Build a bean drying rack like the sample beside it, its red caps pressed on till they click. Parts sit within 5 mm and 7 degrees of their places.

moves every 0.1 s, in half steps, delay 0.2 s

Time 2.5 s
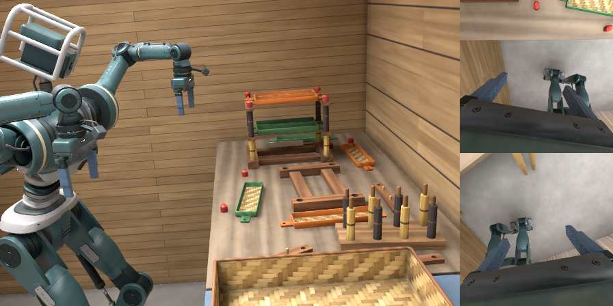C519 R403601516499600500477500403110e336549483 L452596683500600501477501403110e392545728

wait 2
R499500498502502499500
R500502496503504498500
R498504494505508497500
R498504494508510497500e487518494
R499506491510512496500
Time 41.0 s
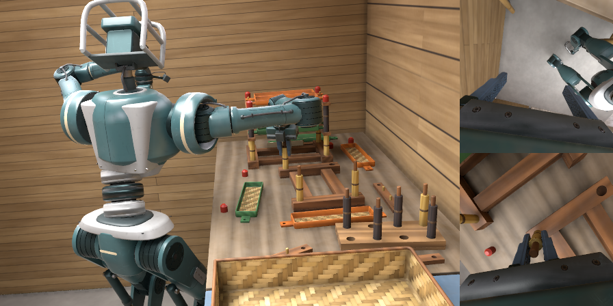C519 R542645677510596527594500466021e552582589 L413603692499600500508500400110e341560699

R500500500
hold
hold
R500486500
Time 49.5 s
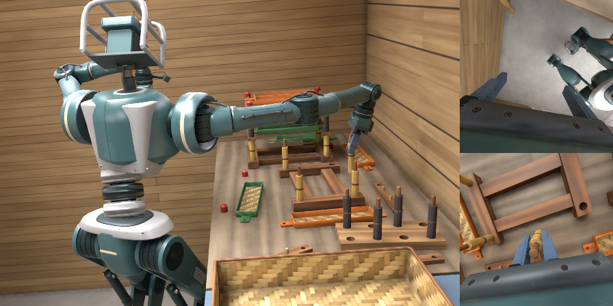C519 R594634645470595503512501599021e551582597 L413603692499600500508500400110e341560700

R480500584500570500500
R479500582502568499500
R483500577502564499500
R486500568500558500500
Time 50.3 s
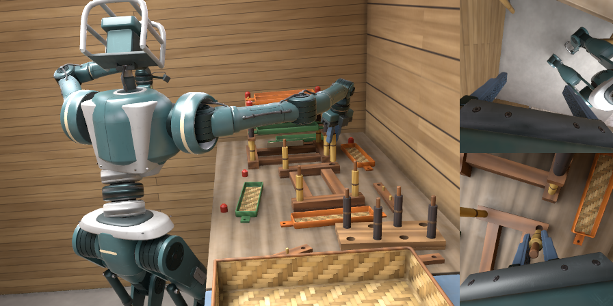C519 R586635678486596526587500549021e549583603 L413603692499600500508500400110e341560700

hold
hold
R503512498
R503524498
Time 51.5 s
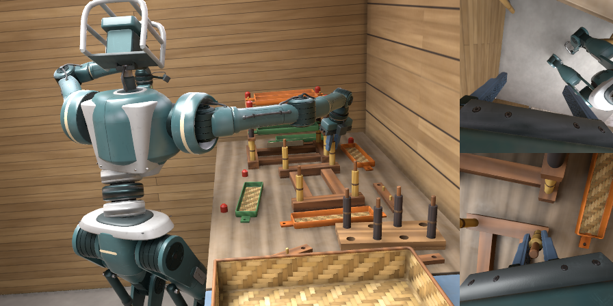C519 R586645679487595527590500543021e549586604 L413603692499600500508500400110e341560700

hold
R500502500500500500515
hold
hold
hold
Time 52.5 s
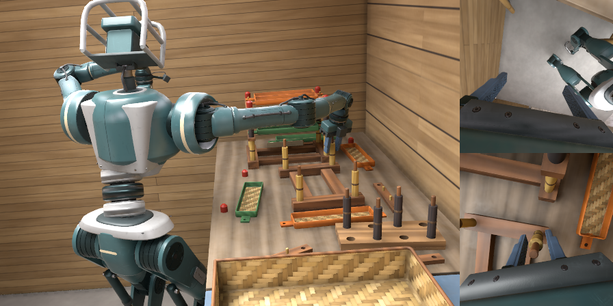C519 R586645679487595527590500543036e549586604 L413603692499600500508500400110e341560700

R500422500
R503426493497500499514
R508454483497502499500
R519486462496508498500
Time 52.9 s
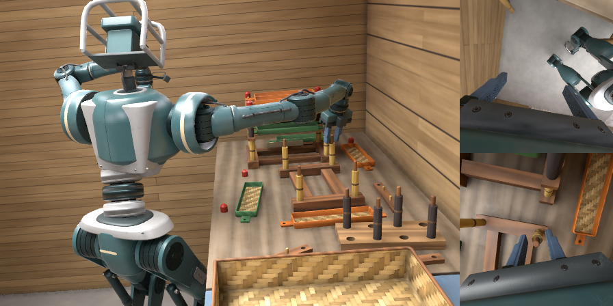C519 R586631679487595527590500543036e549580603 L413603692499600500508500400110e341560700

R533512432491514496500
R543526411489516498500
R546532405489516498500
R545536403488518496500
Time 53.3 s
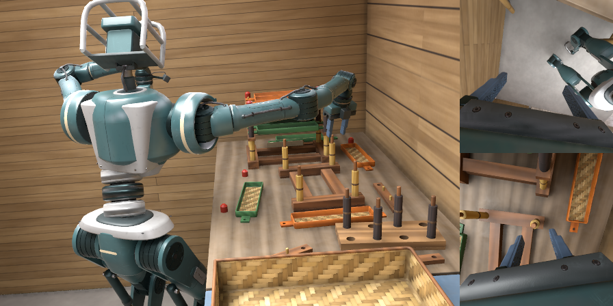C519 R591629668491597523593500536050e551580594 L413603692499600500508500400110e341560700

R544536406488518496500
R544534406488516496500
R546532405489516498500
R545534403487518499500
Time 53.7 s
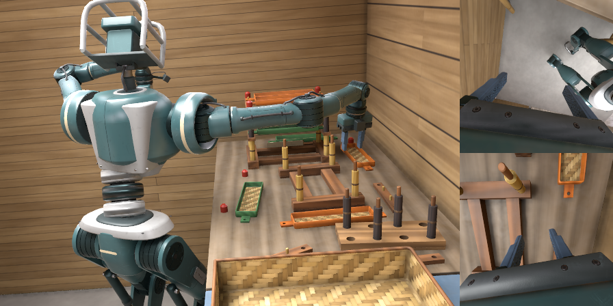C519 R601637647496599515597500523050e552582582 L413603692499600500508500400110e341560700

R543534404487518499500
R543532407487518499500
R542530409489516498500
R535526424490514499500
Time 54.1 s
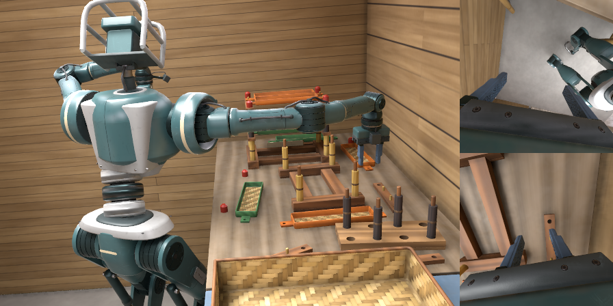C519 R611644625499600506599501510050e552584577 L413603692499600500508500400110e341560700

R524520445493510500500
R514510470494506499500
R507504489
hold
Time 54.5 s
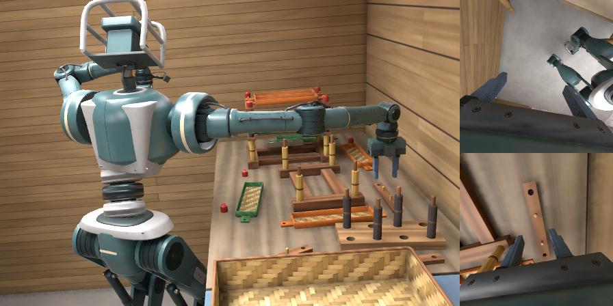C519 R617649611499600500600501501050e552585576 L413602692499600500508500400110e341560700

hold
hold
R500518500
R498540501
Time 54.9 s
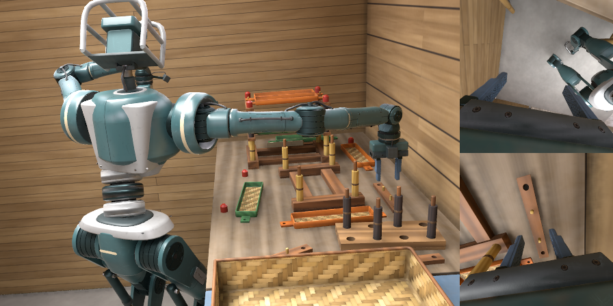C519 R618649610500600499600500500050e552586576 L413603692499600500508500400110e341560700

R498560501500498500500
R500566500
R500552500
R500532500
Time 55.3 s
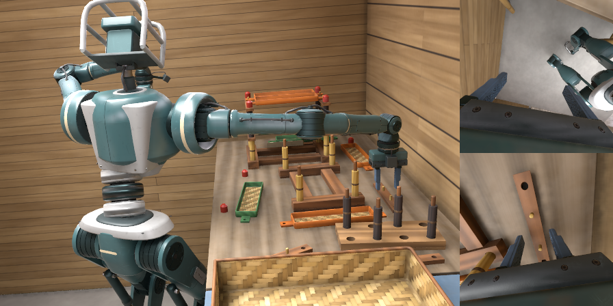C519 R618661610500600499600500501050e552590579 L413603692499600500508500400110e341560700

R500514500
R500504500
hold
R500500500
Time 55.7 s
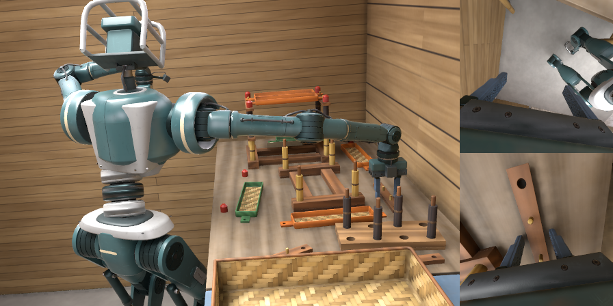C519 R618666610500600499600500501050e552592580 L413603692499600500508500400110e341560700

R500500500500500500460
R500500500500500500460
R500500500500500500460
R500500500500500500462
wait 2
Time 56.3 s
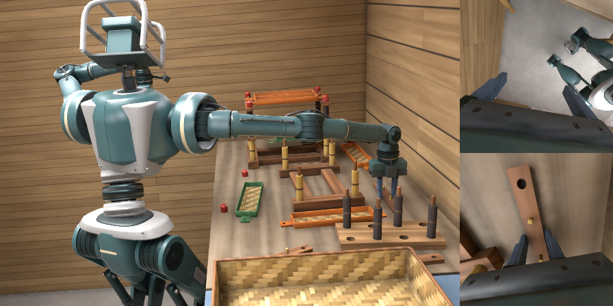C519 R618666610500600499600500501030e552592580 L413603692499600500508500400110e341560700

R500496500
R500478500
R496458505500498500500
R478442526500482500500
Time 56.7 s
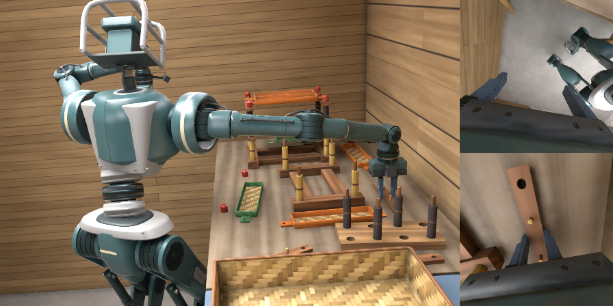C519 R618664610500600499600500501029e552591580 L414603692499600500508500400110e341560700

R458436550500464500500
R442442570500452500500e499470479 Le500502500
R432452583501442502500
R426456589501438502500
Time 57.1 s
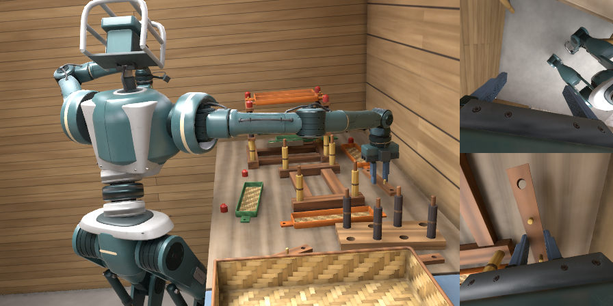C519 R610651620501600499597499525029e552585574 L413603692499600500508500400110e341560700

R426458589500438500500
R428458588500438500500
R427458591501438502500
R429458590498438501500
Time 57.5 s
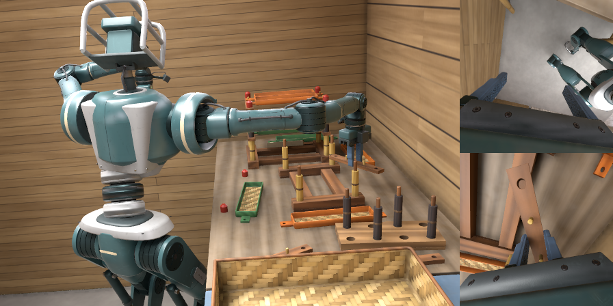C519 R594641640501600500574500567029e552582577 L413602692499600500508500400110e341560700

R431456589500438500500
R432450588500438500500
R434448587500438500500e492476566
R435458581500444500500e490478566
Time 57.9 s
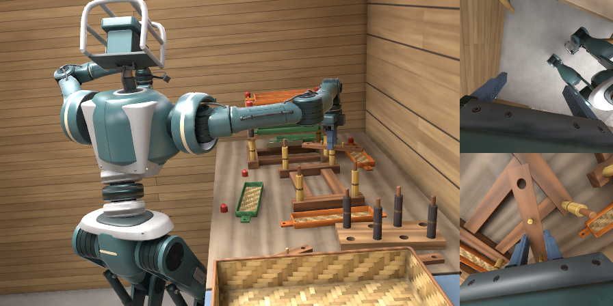C519 R578631659501600499535500594029e552579589 L413603692499600500508500400110e341560700

R440470569501454502500e488480555
R454484551501466502500e490488540
R470492531500478500500
R485500514
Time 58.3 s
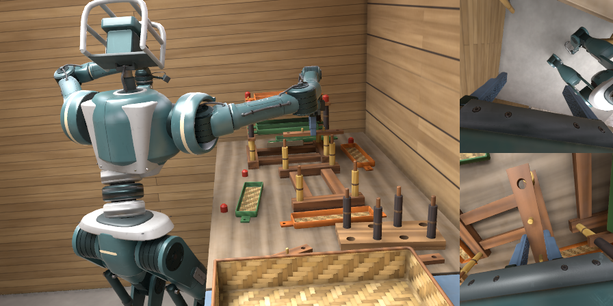C519 R566624675500600500499500600029e549575602 L413603692499600500508500400110e341560700

hold
R500500500
hold
R500502500
R501512502
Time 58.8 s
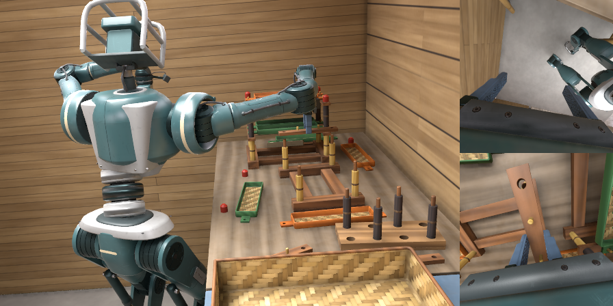C519 R564624676501600499495501600029e549575603 L413603692499600500508500400110e341560700

R503522501500498500500
R502520499
R500516500
R500522500
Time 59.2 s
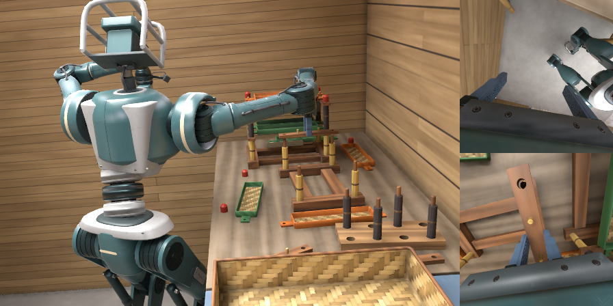C519 R564628677500600499494501600029e549576603 L414603692499600500508500400110e341560700

R500530500
R500534500
R500532500
R500518500
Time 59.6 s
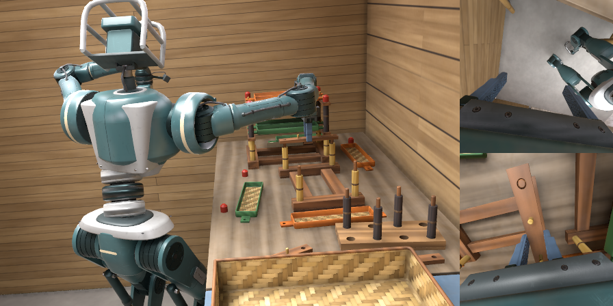C519 R564634677500600499494501600029e549578603 L413603692499600500508500400110e341560700

hold
R500500500
hold
R500500500500500500515
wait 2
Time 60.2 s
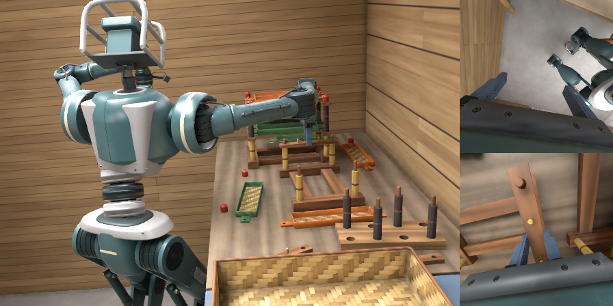C519 R564636677500600499494501600029e549579603 L413603692499600500508500400110e341560700

hold
R502498499 L500498500
R500484500 L500484500
R500466500500500500506 L500466500
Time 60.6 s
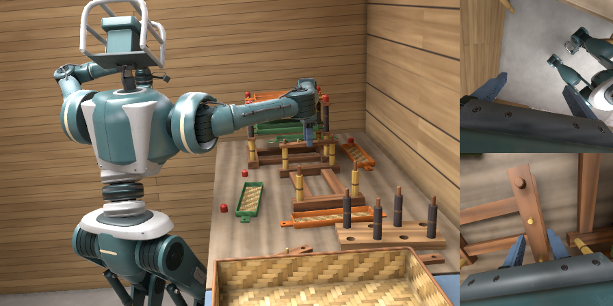C519 R564636677500600499494501600044e549579603 L413603692499600500508500400110e341560700

R500446500 L500448500
R500436500 L500440500
R500446500 L500450500
R500466500500500500500 L500466500
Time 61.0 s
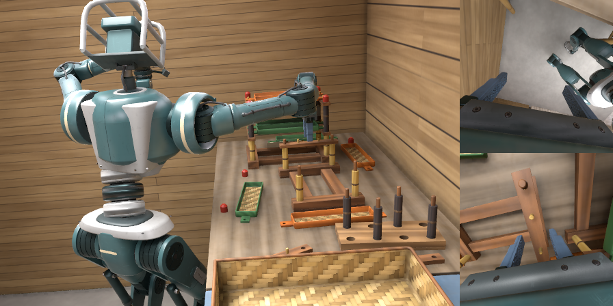C519 R564627677501600500494500600050e549575603 L413594692500600500508500400110e342556699

R500484500 L500484500
hold
L500500500
hold
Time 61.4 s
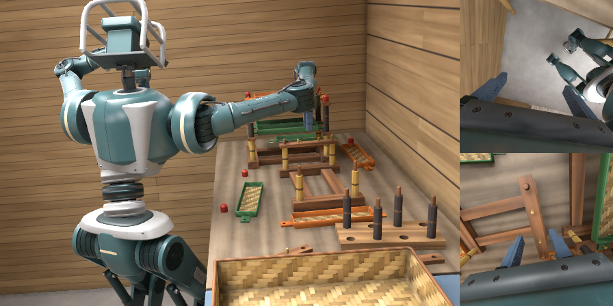C519 R564621677501600500494500600050e549574603 L413588692499600500507500400110e343555698

hold
B502501495
B504503487
B507506479
B510508471
B513510462
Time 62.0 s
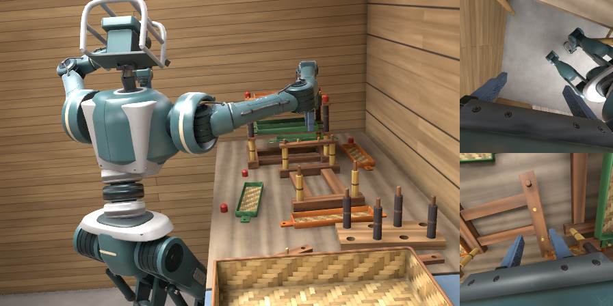C519 R566621673501600500498500600050e548574601 L416587694499600500504500400110e346555703

B516512454
B519514447
B521516441
B522517435
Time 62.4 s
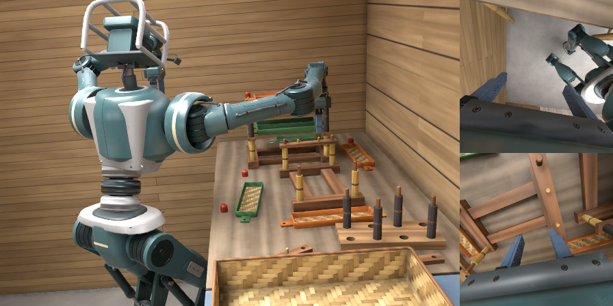C519 R573621663501600500509500600050e547574594 L426587701499600500492500400110e355555715

B524518431
R500500500 B526518427
B527519423
B528520421
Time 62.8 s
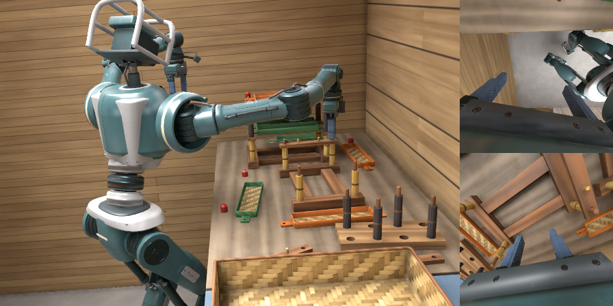C519 R581621642501600500529500596050e542574581 L445587710499600500472500404110e378555737

B528520420
B528520420
B528520421
B527519422
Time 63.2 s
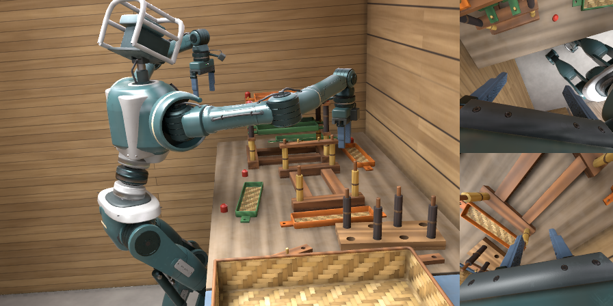C519 R586621613500600499554500584050e530574563 L474588715499600500447500415110e420555761

B526519425
B525518429
B524517433
B522516438
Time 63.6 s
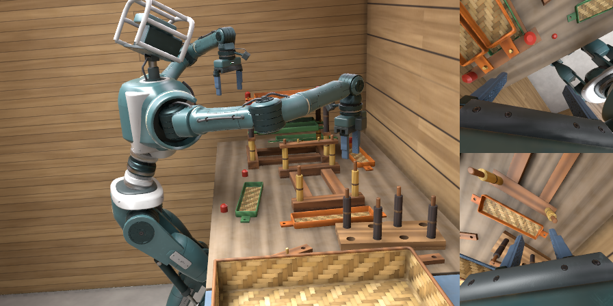C519 R583621588500600499572500569050e517574552 L498588713499600500429500430110e457555770

B519514445
B516512452
B514511459
B511509466
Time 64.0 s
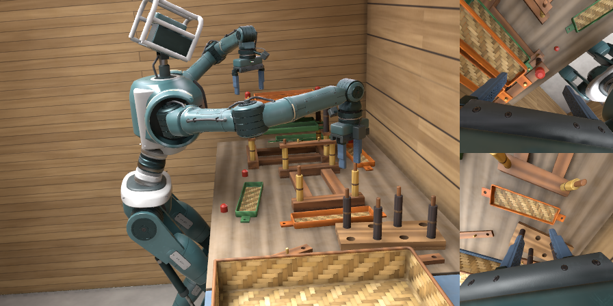C519 R578621570500600499583500555050e507574546 L515588707499600500418500443110e485555772

B508507475
B506504484
B503502492
hold
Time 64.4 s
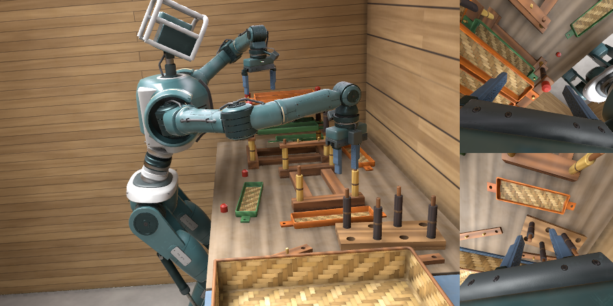C519 R574621561500600499588500548050e501574544 L523588704500600501413500450110e498555770

hold
hold
hold
R487506491500490500500
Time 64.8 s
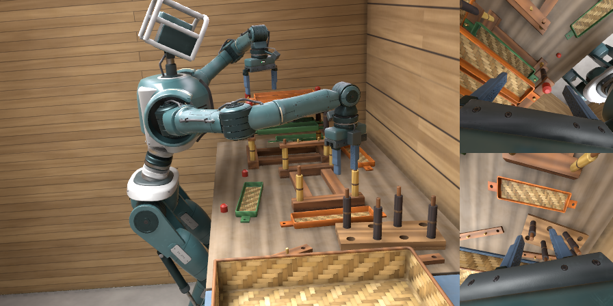C519 R573621561500600499588500548050e501574544 L523588704500600500413500451110e499555770

R471514480500478500500
R451526467500462500500
R434536456500448500500
R425540448500442500500
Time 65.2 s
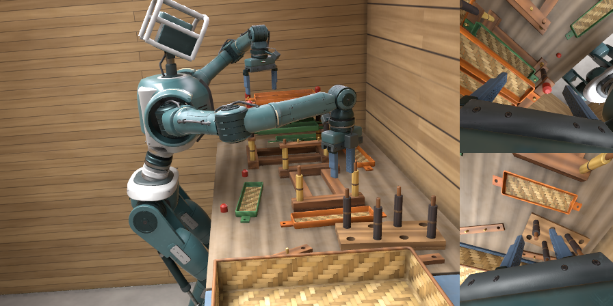C519 R567624557500600499579500562050e495576539 L523588704500600500413500451110e499555770

R424540447501438502500
R424540447501438502500
R422540448500438500500
R422540448500438500500
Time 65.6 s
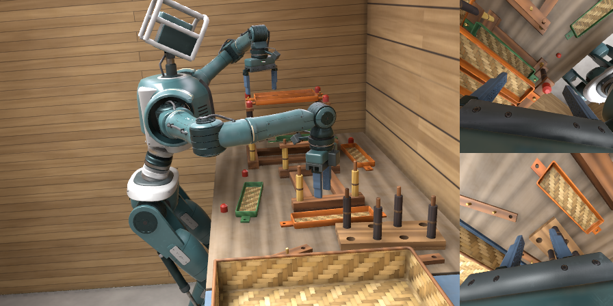C519 R553632547500600500548500588050e482579531 L523588704500600500413500451110e499555770

R422542448501438502500
R424542447501438502500
R424540447500438500500
R430536452500444500500
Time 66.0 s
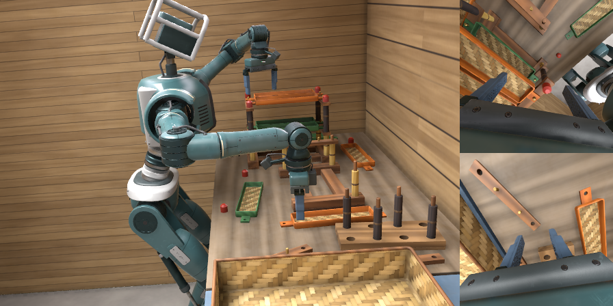C519 R535641535500600500502500600050e463583525 L523588704500600500413500451110e499555770

R439530460498452501500
R457522470498464501500
R473514479500478500500
R487508491500490500500
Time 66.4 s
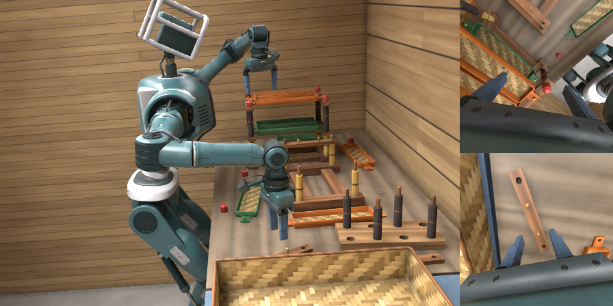C519 R520649525499600500461500592050e446584524 L523588704500600500413500451110e499555770

hold
R500500500
hold
R500502500
R500520500
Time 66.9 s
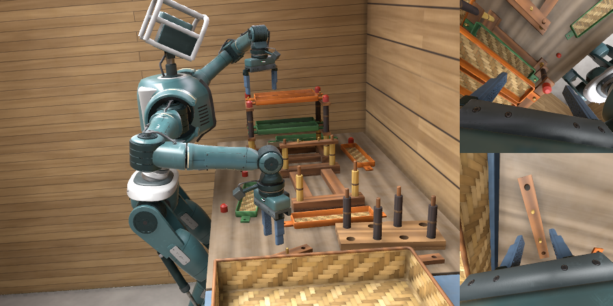C519 R518650524499600500457500590050e444584524 L523588704500600500413500451110e499555770

R500540500
R500556500
R501564502
R498552501
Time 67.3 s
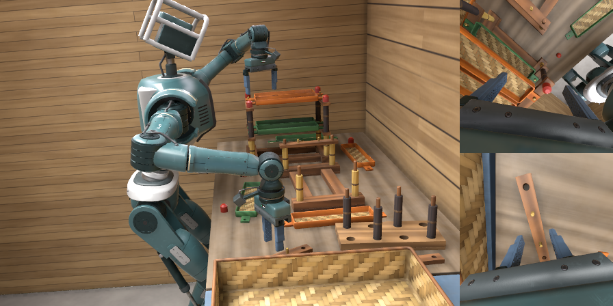C519 R518656524499600500457500590050e445584524 L523588704500600500413500451110e499555770

R498532501
R500514500
hold
R500502500
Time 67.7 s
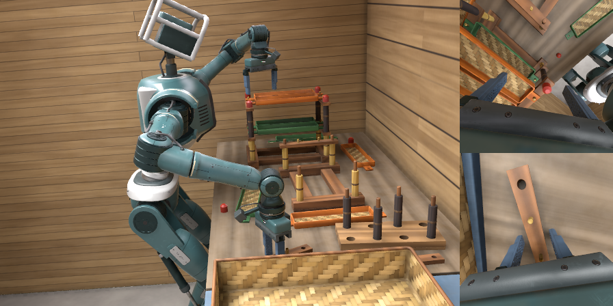C519 R518665524499600500457500590050e448585524 L523588704500600500413500451110e499555770

hold
R500500500500500500460
R500498500500500500460
R500498500500500500460
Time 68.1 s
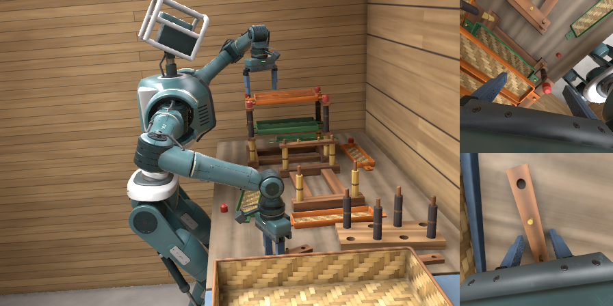C519 R518666524499600500457500590044e448585524 L523588704500600500413500451110e499555770

R500500500500500500464
hold
hold
R500496500
R501478502
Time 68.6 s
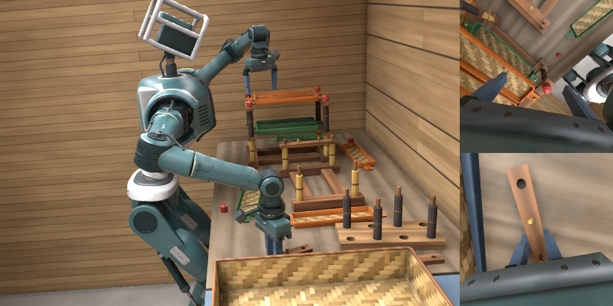C519 R518666524499600500457500590029e448585524 L523588704500600500413500451110e499555770

R504456507
R522440535500504500500
R542434566501510502500
R556442588501512502500
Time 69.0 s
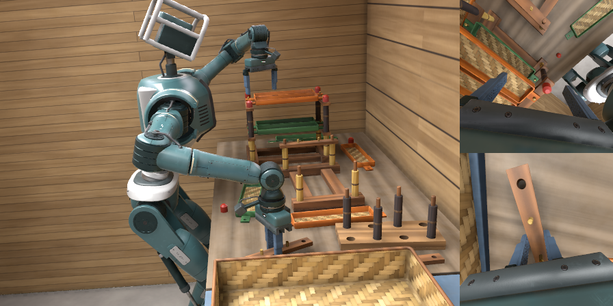C519 R519659525499600500457500590029e447584524 L523588704500600501413500451110e499555770

R562454598500514500500
R564458601500516500500e582492510 Le500500500
R564460601502514499500
R566458600502514499500
